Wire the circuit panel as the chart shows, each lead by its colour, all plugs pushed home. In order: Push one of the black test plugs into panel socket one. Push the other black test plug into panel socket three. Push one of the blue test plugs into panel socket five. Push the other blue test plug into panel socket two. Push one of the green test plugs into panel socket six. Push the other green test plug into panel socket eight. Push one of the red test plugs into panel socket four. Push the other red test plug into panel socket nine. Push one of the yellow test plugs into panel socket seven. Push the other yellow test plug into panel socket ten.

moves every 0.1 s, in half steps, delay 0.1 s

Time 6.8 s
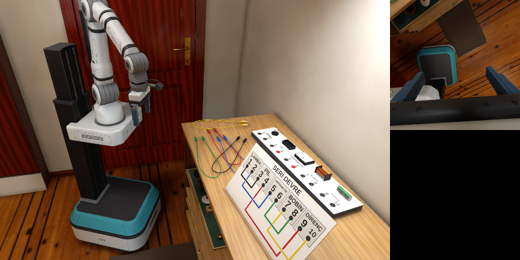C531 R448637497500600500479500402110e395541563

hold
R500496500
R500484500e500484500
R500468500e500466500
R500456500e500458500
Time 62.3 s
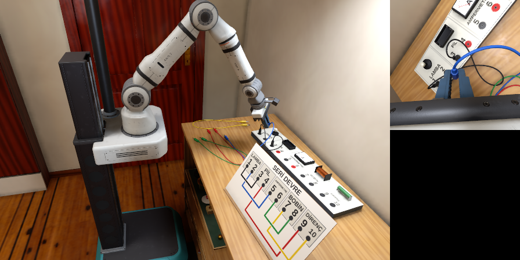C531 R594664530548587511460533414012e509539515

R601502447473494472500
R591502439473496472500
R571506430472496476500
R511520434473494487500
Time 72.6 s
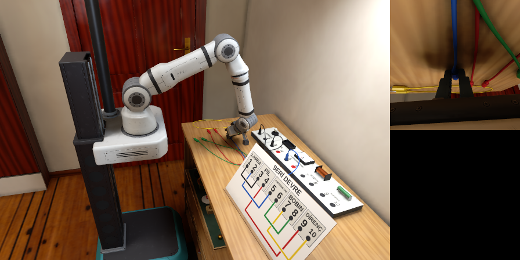C531 R551700563476578557409503458012e531570522

R507426498481478462500
R518426497478476457500
R527430494479476455500
R543442491477476455500
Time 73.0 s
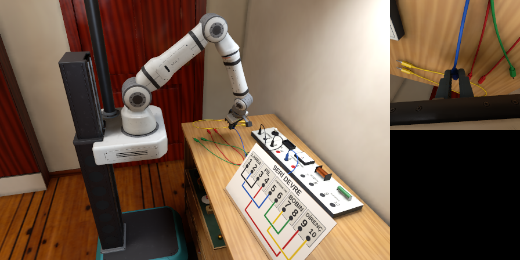C531 R554684563492590543421521443012e519551525

R558456489477478455500
R573472490477480455500
R583482489475480454500
R588486493475480454500
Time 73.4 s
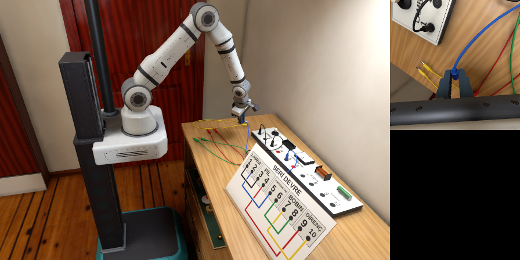C531 R568676561518594528441534426012e510542527

R588486495475480454500
R590486495473480453500
R590486495472480455500
R594488495470482455500
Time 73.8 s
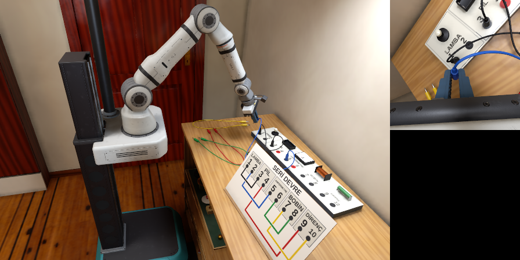C531 R587673560547587516466534412012e510544531

R588490487470484455500
R553498471467484460500
R514508458464484467500
R479536462463482478500
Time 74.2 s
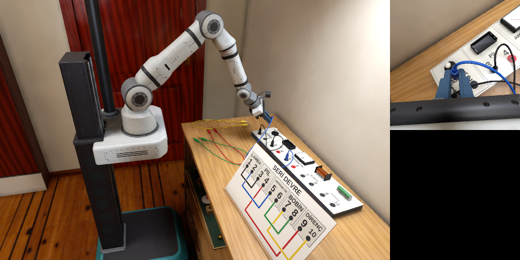C531 R602671556570571505487520403012e515550534

R464562476464482486500
R480562491477488493500
R500546500
R506524500497500501500
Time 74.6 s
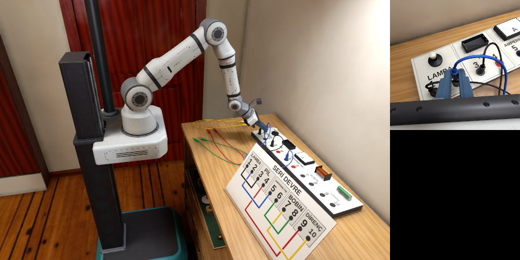C531 R597682551577564499499500400012e519557537

hold
R500500500500500500500
hold
R500500500
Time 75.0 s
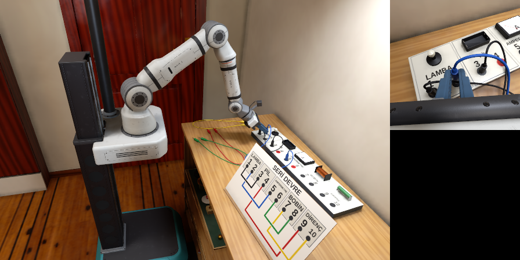C531 R598684551576565499499500400012e521560538

hold
R508500502
R517500506
R521500507
R519502506
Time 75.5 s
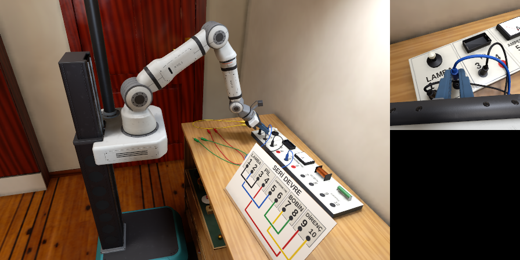C531 R600684552576564499499500400012e521561538

R511512504
R502522501
R492516498
R483506494
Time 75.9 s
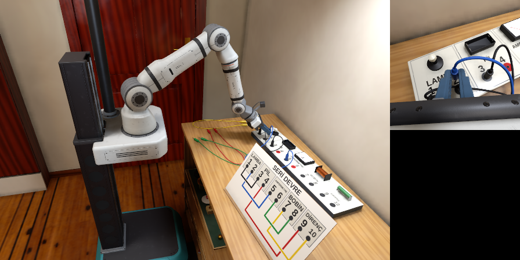C531 R602687553576565499499500400012e523564539

R477498493
R479498493
R487500496
hold
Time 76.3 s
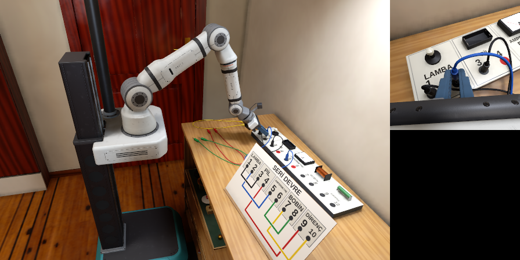C531 R598688552576564499499500400012e523563539

hold
hold
R500502500
R500504500
R500506500
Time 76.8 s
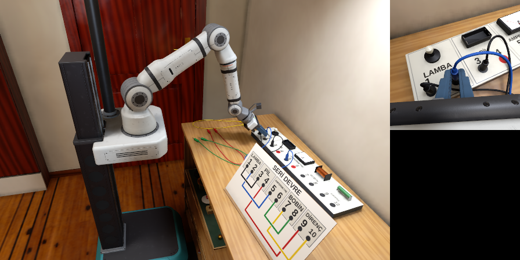C531 R598688551576565499499500400012e523563539

R500506500
R500506500
R498506499
hold
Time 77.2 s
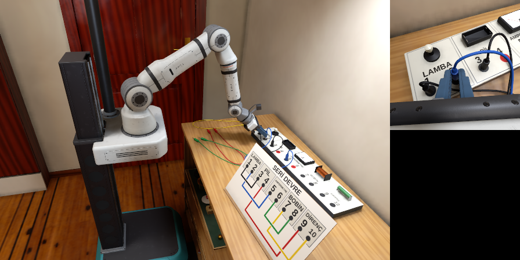C531 R598689551576565499499500400012e523564539

hold
hold
R500508500
R500514500
R500518500
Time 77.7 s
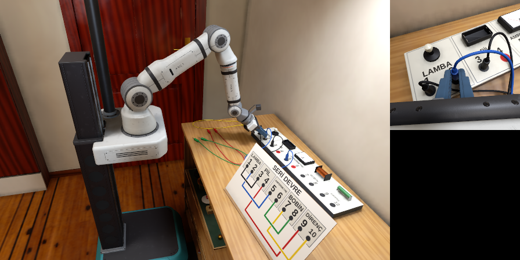C531 R598690551577564499499500400012e524565539

R500520500
R500520500
R500524500
R500524500
